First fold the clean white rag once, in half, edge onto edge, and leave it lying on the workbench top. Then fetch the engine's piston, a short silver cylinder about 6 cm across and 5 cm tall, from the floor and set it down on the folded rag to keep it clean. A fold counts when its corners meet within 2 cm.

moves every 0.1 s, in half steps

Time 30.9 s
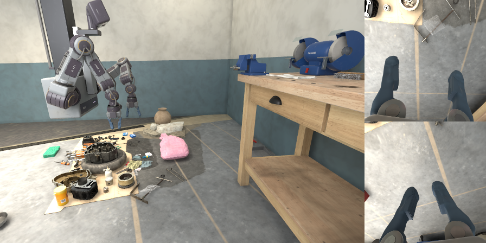C518 R405590507500600500598500521020e388481483 L415592567500600500600500509072e397505611

L448662520
L434662523e547614500
L421658524e537622508
L407650528e524630512
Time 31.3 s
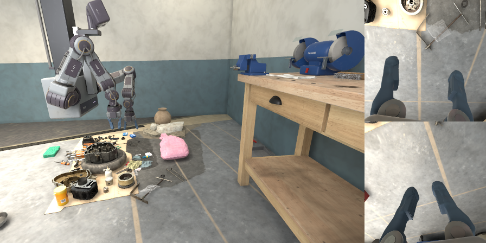C518 R405590507500600500598500521020e388481483 L408614570500600500600500509072e405522611

L397640529
L383630532
L373620534
L368614534
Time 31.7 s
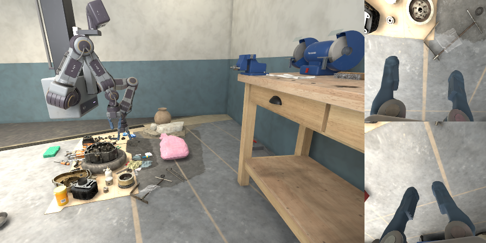C518 R405590507500600500598500521020e387481483 L392636575500600500600500509072e406542613

L368614534
L376620534500502500500
L385628534
L395636532
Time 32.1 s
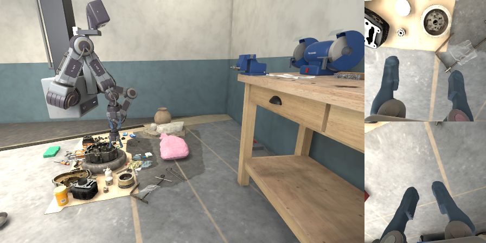C518 R405590507500600500598500521020e387481483 L371657580500600500600500509072e399561616

L403642532
L410648527
L416648525
L427634519
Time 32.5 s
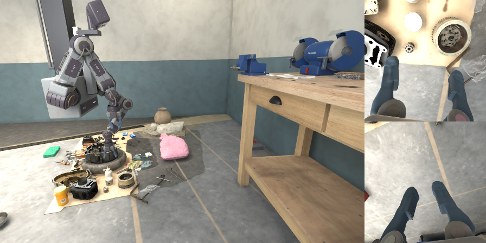C518 R405590507500600500598500521020e387481483 L357677585500600501600500509072e389580613

L438614516
L451588511
L465566508
L479540505
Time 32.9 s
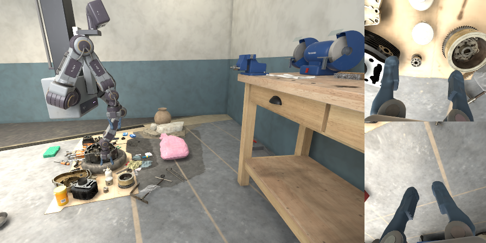C518 R405590507500600500598500521020e387481483 L347695588500600501600500509072e379591607

hold
R500500500
hold
hold
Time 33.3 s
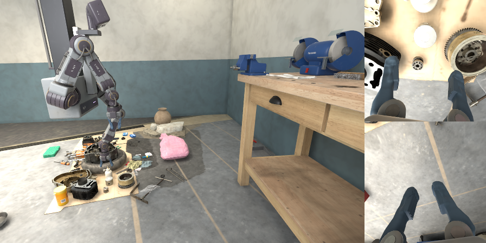C518 R405590507500600500598500521020e387481483 L346699588500600500600500509072e377593605

hold
hold
R500508500e501508501 L500508500e499508499
R500524500e501522501 L500524500e499522499
R500542500e503540503 L500542500e499540499
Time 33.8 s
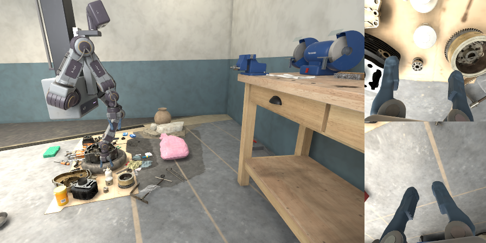C518 R405592507500600500598500521020e388482483 L346701588500600500600500509072e376594605

R500560500e509556505 L500560500e494556497
R500568500e509562505 L500568500e493562496
R500568500e509564505 L500568500e493564496
R500562500e503560503 L500562500e499560499
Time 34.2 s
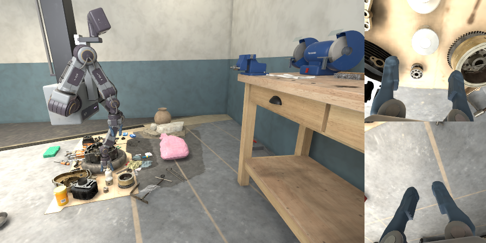C518 R405602507500600500598500521020e389491484 L346711588500600500600500509072e375603605

R500558500e500558500 L500558500e500558500
R500556500e499558499 L500556500e501558501
R500558500e499558499 L500558500e501558501
R500552500e493554496 L500552500e507556504
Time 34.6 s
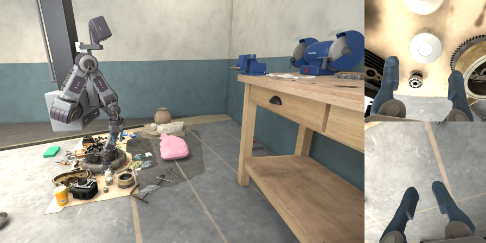C518 R405611507500600500598500521020e389500484 L346720588500600500600500509072e375612605

R500538500e488544492 L500538500e510544507
hold
hold
hold
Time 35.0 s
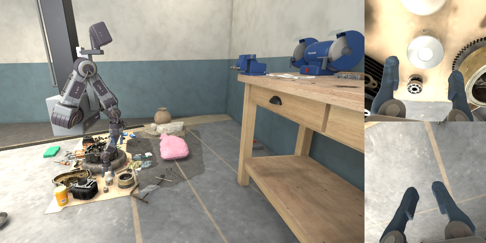C518 R405615507500600500598500521020e387505483 L346723588500600500600500509072e377617605

hold
L497510506
L496518510
L493532513
L496544513499500499500
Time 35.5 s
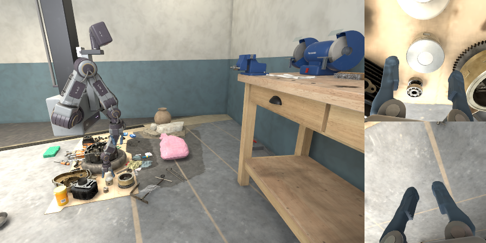C518 R405615507500600500598500521020e388506483 L345725589500600500600500509072e375618605

L497548509
L499544504
L499534501
L500524500
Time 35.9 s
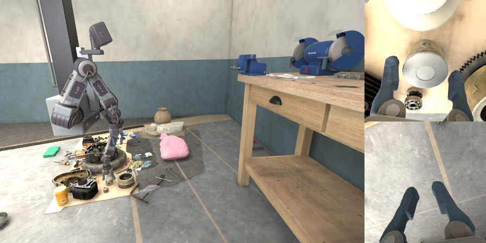C518 R405615507500600500598500521020e388506483 L345733590500600500600500509072e369622601

L500516500
L500510500
hold
hold
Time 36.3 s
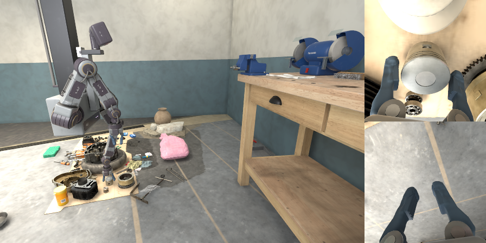C518 R405615507500600500598500521020e388506483 L345735591500600500600500509072e367623600

hold
L500500500499500501473
hold
L500500500
hold
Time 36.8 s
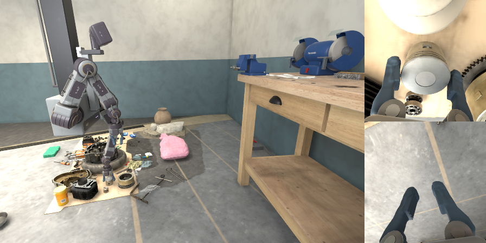C518 R405615507500600500598500521020e388506483 L345735590500600499600500509065e367623600

hold
hold
hold
hold
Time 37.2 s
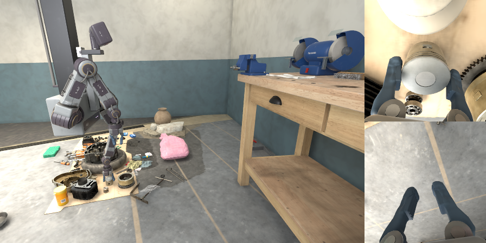C518 R405615507500600500598500521020e388506483 L345735591500600499600500509064e367623600

hold
hold
L500484500
L500466500
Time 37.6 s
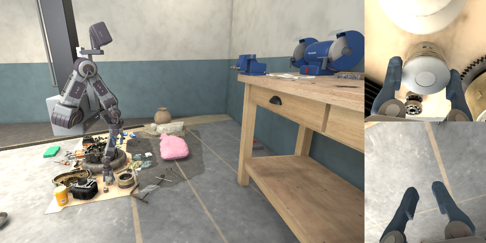C518 R405615507500600500598500521020e388506483 L345735590500600499600500509063e367623600

L500436503
L502408504
L502376504
L504354501
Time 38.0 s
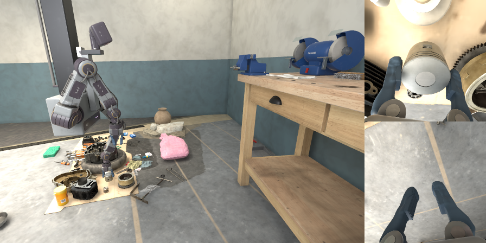C518 R405615507500600500598500521020e388506483 L345725590500600499600500509063e377616607

L517342500501502501500
L534342499503508500500
R500500500 L559356499503520500500
L582374498501534499500e580386521
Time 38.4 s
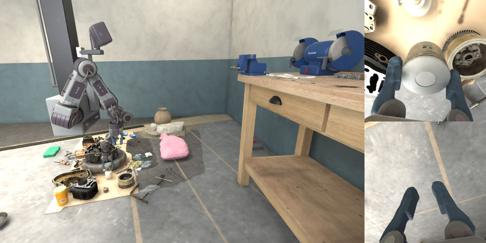C518 R405615507500600500598500521020e388506483 L349698590500600500600500505063e389601617

L606390499500542500500e584374502
L623400499500548500500e580366488
L634402498501548501500
L639402500503546500500
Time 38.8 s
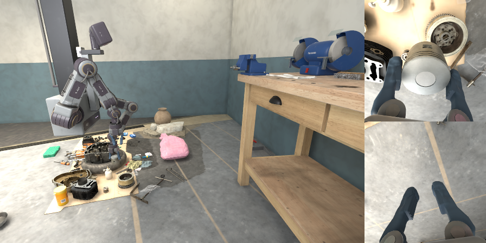C518 R405615507500600500598500521020e388506483 L364684589500600499599500485063e401582617

L641400500503544500500
L639398500503542500500
L639396500503540500500
L636392500503540500500
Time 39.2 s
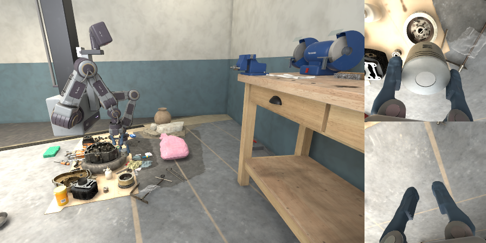C518 R405615507500600500598500521020e388506483 L385669589500600499593500462063e407558612

L629384496503540500500
L617374493501540501500
L602360492501540501500
L587352490500540500500
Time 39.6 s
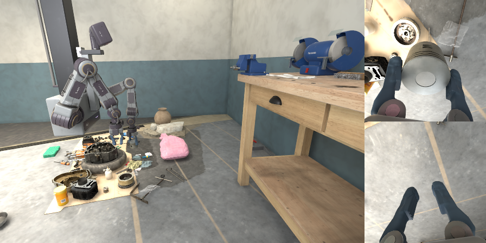C518 R405615507500600500598500521020e388506483 L406648588500600500581500441063e403536607

L575344488500540500500
L566340489500540500500
L563338486501542501500
L565340487501544501500
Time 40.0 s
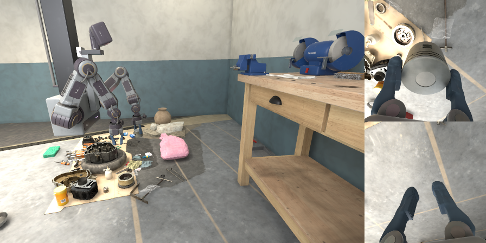C518 R405615507500600500598500521020e388506483 L417624586500600500566500425063e390518604

L569342486501546501500
L573346487500548500500
L576348487500550500500
L582352487500550500500
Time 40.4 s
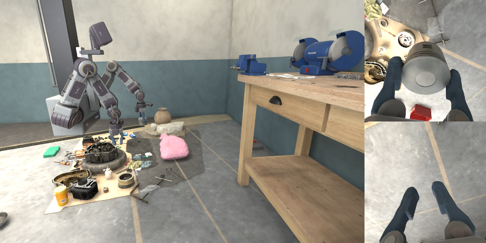C518 R405615507500600500598500521020e388506483 L428601584500600500546500411063e380508599

L587354487500550500500
L595358488500550500500
L600360488501548499500
L602364489501548499500
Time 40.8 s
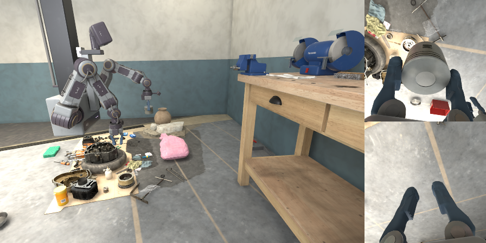C518 R405615507500600500598500521020e388506483 L442579582499600500521500402063e380506589

L596376489501544499500
L585392490501538499500
L566416491501530499500
L548438493501522499500
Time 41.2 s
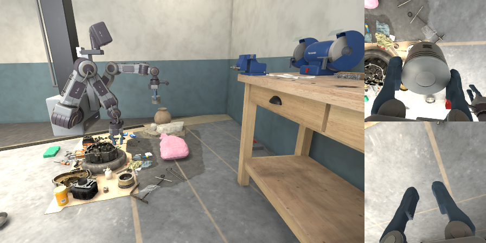C518 R405615507500600500598500521020e388506483 L455562581500600500500500400063e387510581

L528462497500514500500
L516480498500508500500
hold
hold
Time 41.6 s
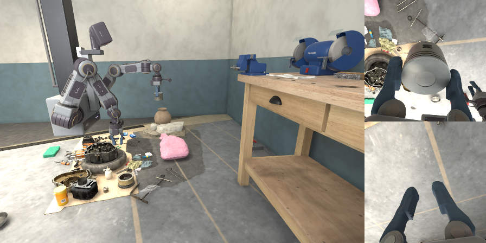C518 R405615507500600500598500521020e388506483 L459557580500600500494500400063e391513579

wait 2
R500498500 L500498500
R500492500e500492500 L500492500e499492499
R500482500e500482500 L500482500e499482499
R500472500e501470501 L500472500e499470499
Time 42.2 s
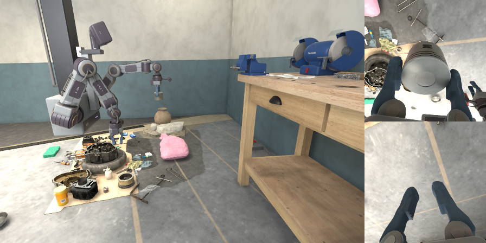C518 R405614507500600500598500521020e387505483 L459556580500600500494500400063e391512579

R500462500e501460501 L500460500e499458499
R500450500e500450500 L500450500e500450500
R500440500e497442497 L500438500e500444497
R500430500e490436493 L500430500e500442497
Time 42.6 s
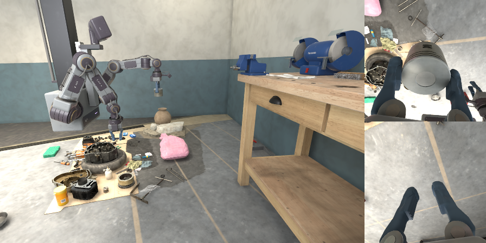C518 R405607507500600500598500521020e387498483 L459549580500600500494500400063e391505579

R500432500e494438494 L500432500e501442499
R500434500e496438496 L500434500e501442499
R500440500e500440500 L500438500e500442500
R501440501e500440500 L500440500e500442500
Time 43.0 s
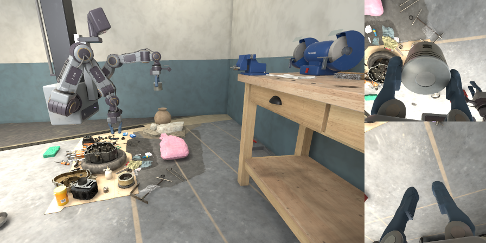C518 R405596507500600500598500521020e386488482 L459539580500600500494500400063e391496579

R501440501e500442500 L500440500e500442500
R500442500e501442501 L500442500e500442500
R500442500e500442500 L500440500e500440500
R500444500e501442501 L500442500e500442500
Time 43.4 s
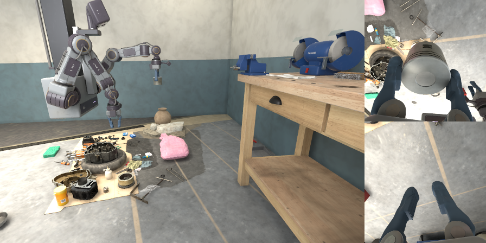C518 R405588507500600500598500521020e386479482 L459531580500600500494500400063e391487579

R500444500e501444501 L500444500e500442500
R500442500e500442500 L501442501e500442500
R500442500e501442501 L500442500e500442500
R500440500e500440500 L500440500e500440500
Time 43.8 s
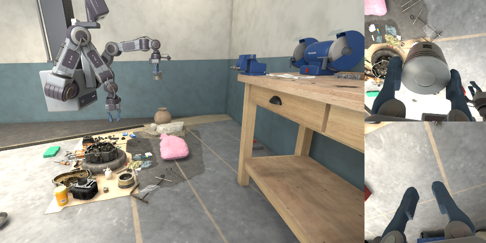C518 R405578507500600500598500521020e386470482 L459521580500600500494500400063e391478579

R500440500e500440500 L500438500e500440500
R500442500e501442501 L501440499e500440500
R500442500e500442500 L501440499e500440500
R500442500e500442500 L500440500e500442500
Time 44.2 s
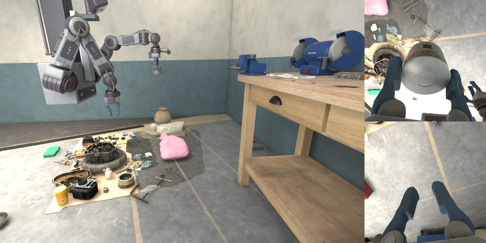C518 R405569507500600500598500521020e386461482 L459511580500600500494500400063e391469579

R500444500e501442501 L500442500e500442500
R500440500e500442500 L500440500e500442500
R500442500e501442501 L500442500e500440500
R501442501e500442500 L500442500e500440500
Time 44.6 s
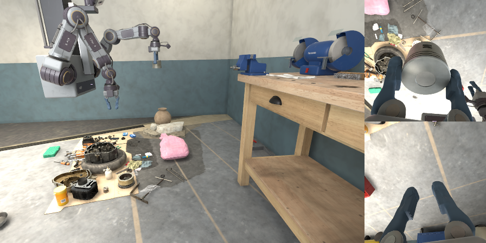C518 R405560507500600500598500521020e386452482 L459502580500600500494500400063e391460579

R500442500e501442501 L500442500e500442500
R500440500e500442500 L501440501e500442500
R500440500e500440500 L501440501e500440500
R500442500e501442501 L500442500e500440500
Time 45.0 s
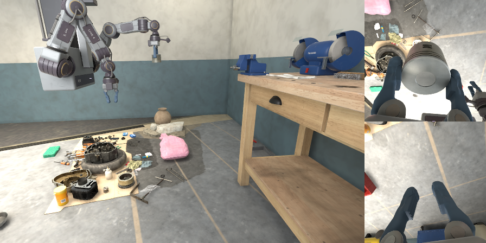C518 R405551507500600500598500521020e386442482 L459493580500600500494500400063e391451579

R500448500e506444506 L500446500e499440501
R500456500e512450508 L500456500e499442501
R500468500e510462507 L500466500e499454501
R501478501e506476503 L500478500
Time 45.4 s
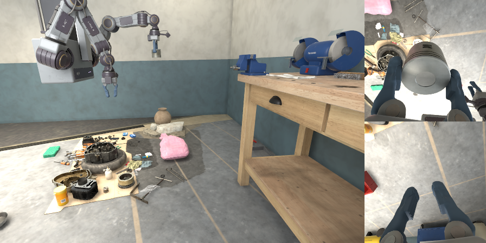C518 R405544507500600500598500521020e388434483 L459486580500600500494500400063e391442579

hold
R500494500
hold
hold
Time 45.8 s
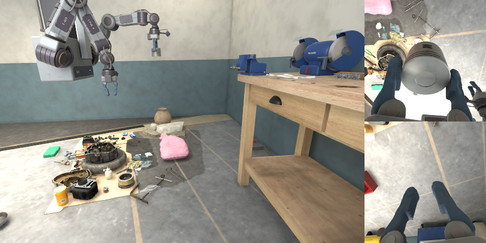C518 R405542507500600500598500521020e388433483 L459485580500600500494500400063e391440579

hold
B501500500
B504498500
B510495500
B516491500
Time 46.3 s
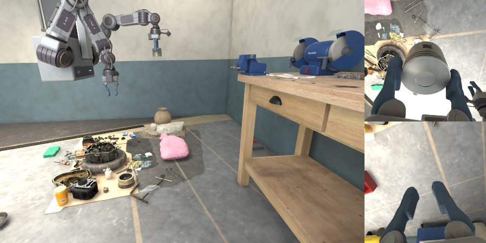C518 R407542506500600500598500521020e390433482 L461485579500600500494500400063e393440579

B522488500
B528486501
B533484501
B537481501
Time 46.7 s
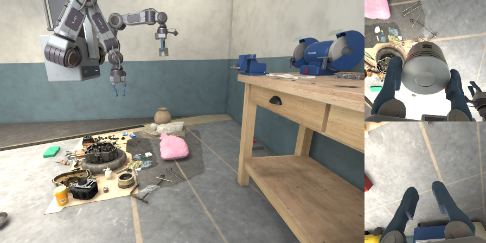C518 R420542501500600500598500521020e401433478 L474485575500600500494500400063e404440574

B542479500
B547477500
B551475501
B554472501
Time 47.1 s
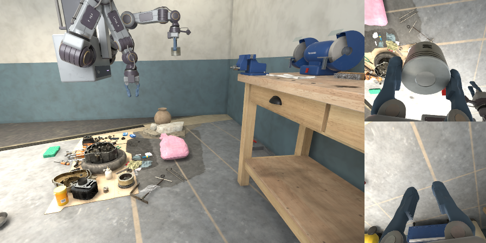C518 R438542494500600500598500521020e421433470 L491485568500600500494500400063e424440566

B557470501
B560469501
B563468501
B566468501
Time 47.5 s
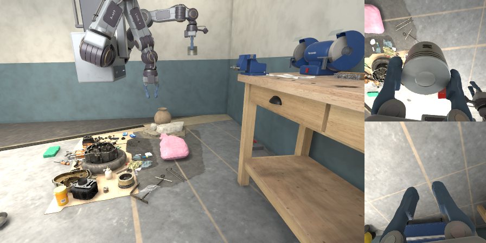C518 R467542482500600500598500521020e446433460 L521485556500600500495500400063e449440556

B567467501
B568466501
B568465501
B569465501
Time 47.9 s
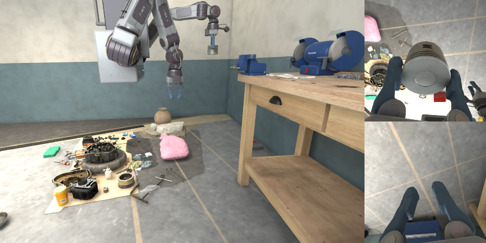C518 R497542471500600500598500522020e476433449 L550485545500600500495500400063e478440545

B569465501
B568466501
B567466501
B565467501
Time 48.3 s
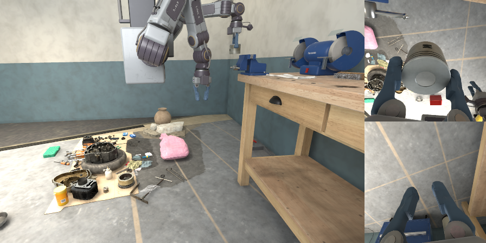C518 R527542460500600500598500522020e506433437 L579485534500600500495500400063e508440534

B563468501
B560470500
B557471500
B554473501
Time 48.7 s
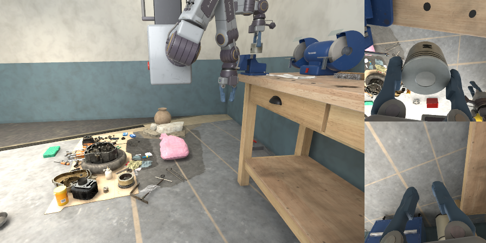C518 R552542450500600500598500522020e532433427 L605484524500600500495500400063e534440523

B550475501
B546477501
B541479500
B537481501
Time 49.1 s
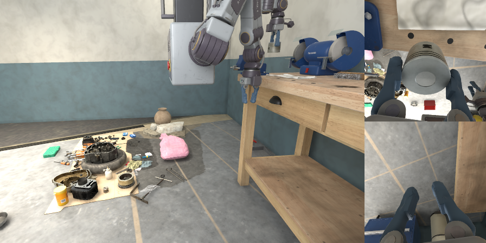C518 R570542443500600500597500522020e553433420 L623484518500600500496500400063e555440516

B532484501
B527486500
B521489500
B515492500
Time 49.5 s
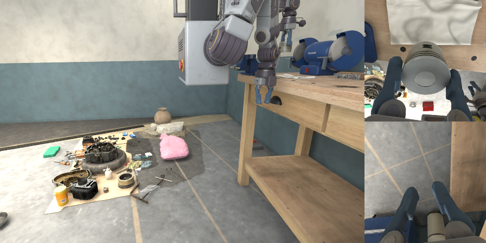C518 R582542439500600500597500522020e565433415 L635484513500600500496500400063e567440511

B510495500
hold
hold
hold
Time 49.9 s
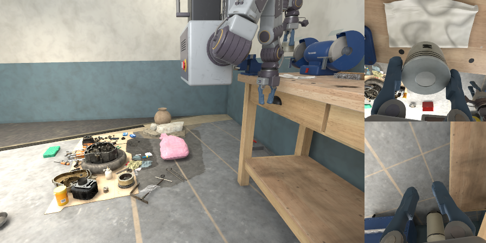C518 R585542438500600500597500522020e568433414 L637484512500600500496500400063e569440510

hold
hold
L508516500
L516538498
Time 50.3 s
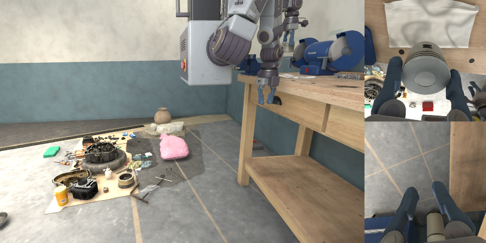C518 R585542438500600500597500522020e568433414 L638486512500600500496500400063e569440510

L527568495
L537590494
L539606493
L535612495
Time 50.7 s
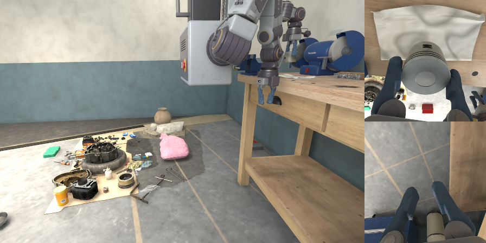C518 R585542438500600500597500522020e568433414 L643499511499600500496500400063e574445510

L525604497
L516588498
L508566500
L503546500
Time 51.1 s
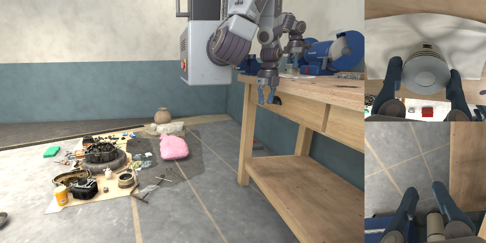C518 R585542438500600500597500522020e568433414 L645513511500600500496500400063e579450511

L503530500
L500520500
hold
L500504500
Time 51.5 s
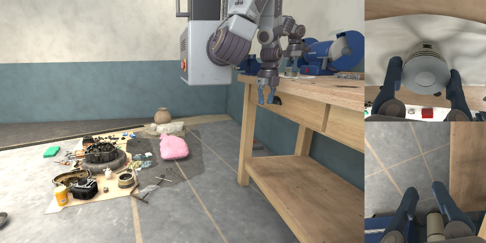C518 R585542438500600500597500522020e568433414 L646516511500600500496500400063e580451512

hold
hold
L500500500500500500510
hold
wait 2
